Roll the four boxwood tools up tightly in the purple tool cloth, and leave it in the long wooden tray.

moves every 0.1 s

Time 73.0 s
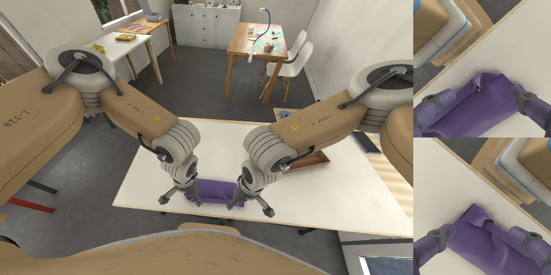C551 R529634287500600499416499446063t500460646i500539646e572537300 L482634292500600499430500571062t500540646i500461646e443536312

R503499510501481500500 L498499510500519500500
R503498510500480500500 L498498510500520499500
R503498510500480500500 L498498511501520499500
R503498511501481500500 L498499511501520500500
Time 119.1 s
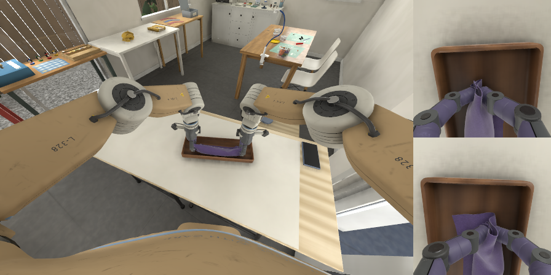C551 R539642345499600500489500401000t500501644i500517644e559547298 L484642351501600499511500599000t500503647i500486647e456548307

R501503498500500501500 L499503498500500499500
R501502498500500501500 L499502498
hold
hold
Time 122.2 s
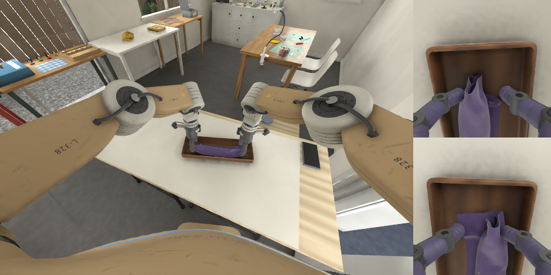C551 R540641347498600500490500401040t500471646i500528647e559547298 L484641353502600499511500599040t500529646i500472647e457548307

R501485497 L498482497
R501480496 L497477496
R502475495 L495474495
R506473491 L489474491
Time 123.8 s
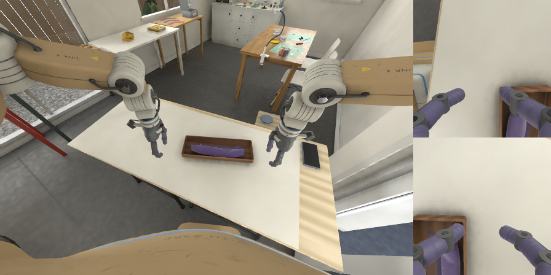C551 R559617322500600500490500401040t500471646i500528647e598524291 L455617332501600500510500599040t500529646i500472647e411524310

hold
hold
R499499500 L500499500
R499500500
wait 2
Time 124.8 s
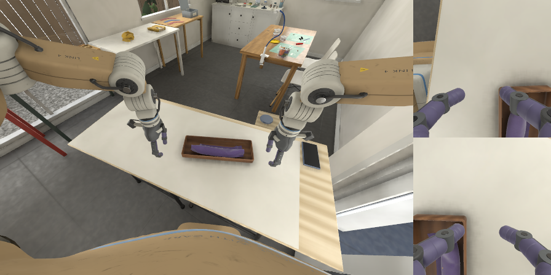C551 R559618322500600500490500401040t500471646i500528647e598524292 L455617332501600500510500599040t500529646i500472647e411524310

hold
hold
hold
hold
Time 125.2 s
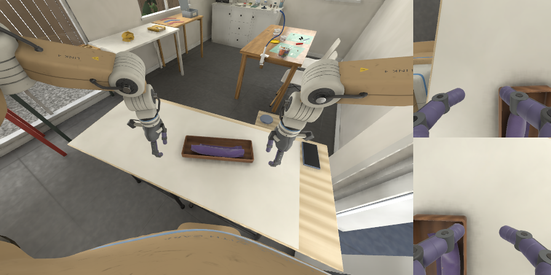C551 R559618322500600500490500401040t500471646i500528647e598524292 L455617332501600500510500599040t500529646i500472647e411524310

done
